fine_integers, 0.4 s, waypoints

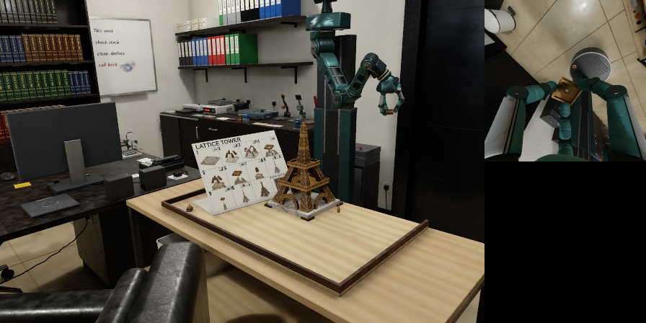R 259 415 347, -28 2 -96, 20 -98 -8, 39, tips 0 -24 152, 28 16 152, -24 14 152. Base. Camera 2023 877 594, -77 -58 -26, -59 81 -4
25896,41476,34667,-30456,-3211,4342,3934,0,-2405,15195,2764,1596,15202,-2420,1397,15192,0,0,0

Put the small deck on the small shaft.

25844,41356,34745,-30440,-3211,4327,2424,0,-2164,15099,1545,1385,14832,-1237,1207,14803,5383,-611,-2348
